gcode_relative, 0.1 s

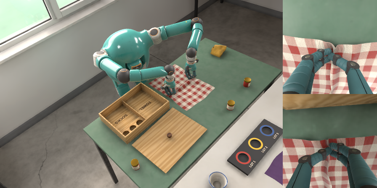R 489 90 15, -3 0 -100, -98 -20 3, 0, tips 0 -3 141, 12 6 144, -12 6 144. L 440 308 17, -1 -1 -100, 98 20 -1, 0, tips 0 4 144, 12 -4 146, -12 -4 146. Base. Camera 1565 -563 1368, -64 26 -72, 49 86 -13

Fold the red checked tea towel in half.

T2 G91 G1 X0.0 Y0.0 Z0.0 A0.0 B0.0 C0.0 S11.5
T2 M100 (thumb) 0.0 10.5 0.8
T2 M100 (index) 0.0 -10.1 0.7
T2 M100 (middle) 0.0 -10.0 -0.3
